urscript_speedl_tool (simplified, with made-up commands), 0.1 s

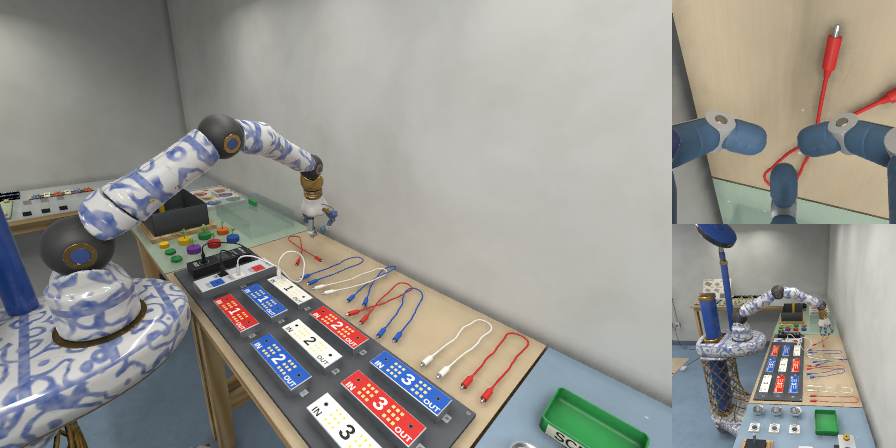R -62 450 1036, 5 97 25, -96 11 -26, 22, tips 0 -21 133, 16 9 132, -16 9 132. Base. Camera 538, 1 37 93, 100 -1 0

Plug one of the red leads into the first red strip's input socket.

speedl(in_tool([0.070, 0.118, 0.006, -0.49, 1.00, -0.23]), a=5)
rq_move(220)
set_thumb([0.000, -0.002, -0.014])
set_index([-0.025, -0.013, -0.004])
set_middle([0.017, -0.014, -0.013])
set_base([0.000, 0.000, 0.00])
